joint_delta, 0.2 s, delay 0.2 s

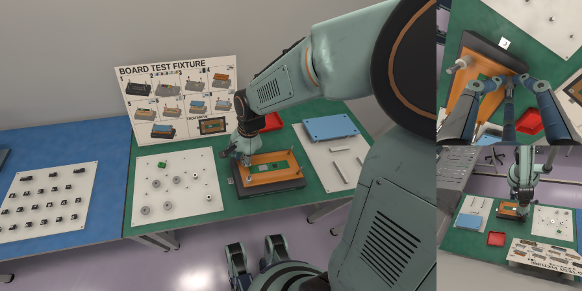R joints -9 9 123 -3 37 11, 356 60 86, -1 0 -100, 100 0 -1, 12, tips 0 -14 147, 12 7 147, -13 7 147. Torso joints 165. Base. Head -10 56. Camera 50 198 643, 55 -10 -83, -17 -98 0

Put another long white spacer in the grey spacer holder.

R501495499501506498488t500509495i487493492m512494493
